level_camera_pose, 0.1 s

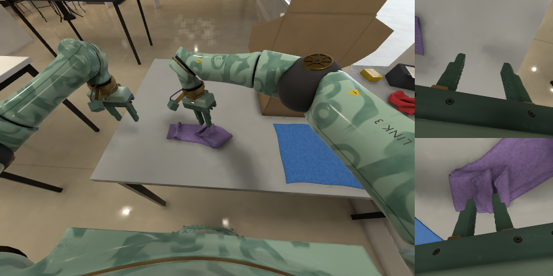R -8 404 341, 24 96 -16, -78 29 55, 26. L -297 382 348, 1 100 0, -100 1 7, 56. Base. Head 3 56. Camera 475, 0 83 56, 100 0 0
R498601335524596484422529555026 L426595337501600500400501507056 B500500500 E500500

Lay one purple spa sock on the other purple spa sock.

R498600335524596484422529555026 L426596337501600500400501507056
